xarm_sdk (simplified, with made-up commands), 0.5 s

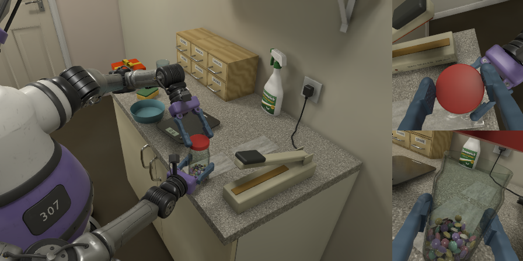R 373 386 62, 7 99 -10, 100 -7 0, 66. L 371 383 168, 65 -35 -67, -47 -88 0, 60. Camera 695 -254 712, -37 72 -59, 89 46 0
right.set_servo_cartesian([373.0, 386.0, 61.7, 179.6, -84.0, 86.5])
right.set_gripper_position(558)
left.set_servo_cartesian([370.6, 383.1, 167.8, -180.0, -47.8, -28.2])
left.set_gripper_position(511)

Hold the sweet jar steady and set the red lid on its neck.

right.set_servo_cartesian([373.1, 386.1, 61.7, 179.5, -84.0, 86.6])
right.set_gripper_position(477)
left.set_servo_cartesian([372.0, 383.9, 158.9, -180.0, -47.8, -28.2])
left.set_gripper_position(432)
